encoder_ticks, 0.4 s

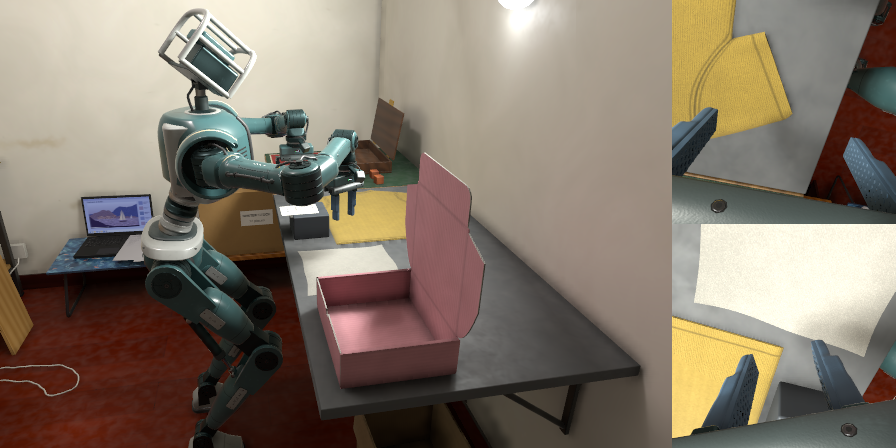R joints 96 54 -89 117 -84 94 -56, 398 -210 117, -1 -1 -100, -87 -50 1, 47. L joints 75 45 -67 133 91 -106 -4, 315 150 106, 0 0 -100, -100 1 0, 110. Torso joints 308. Base. Camera 105 -1511 666, 19 90 -40, 98 -20 0
3141,2659,1036,3380,1092,3120,1410,47,2901,2565,1288,3566,3082,843,1999,110,308,0,0,2048

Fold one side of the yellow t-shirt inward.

3126,2609,1029,3376,1079,3103,1633,42,2901,2565,1287,3567,3081,844,1999,110,308,0,0,2048
